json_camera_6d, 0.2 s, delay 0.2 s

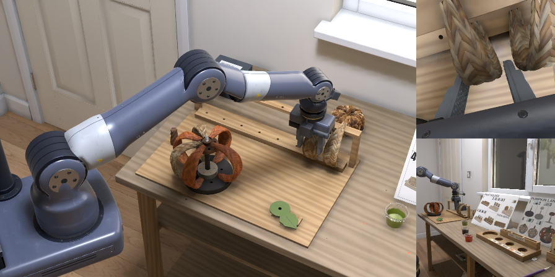R 277 20 1848, 6 69 72, 86 33 -38, 47. Base. Camera 2115, -2 -73 -68
{"arm": {"position": [0.277, 0.020, 1.848], "rotation": [0.505, -0.644, 0.574, 0.861, 0.333, -0.384], "gripper": 0.047}, "base": [0.000, 0.000, 0.000]}

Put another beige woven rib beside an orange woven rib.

{"arm": {"position": [0.277, 0.034, 1.863], "rotation": [0.505, -0.646, 0.573, 0.861, 0.332, -0.385], "gripper": 0.047}, "base": [0.000, 0.000, 0.000]}
